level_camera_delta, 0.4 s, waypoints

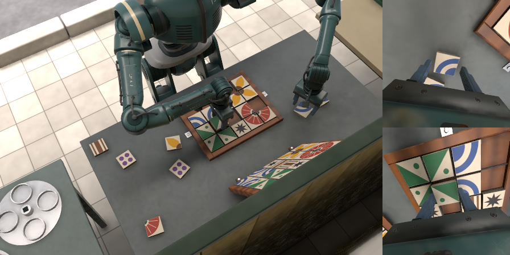R 67 1171 704, 0 100 1, -50 0 87, 55. L 404 1188 768, 1 100 0, -77 1 64, 70. Base. Camera 1220, -3 87 50, 100 3 0

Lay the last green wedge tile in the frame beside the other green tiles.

R499514499500500500492 L499511499 B500500500
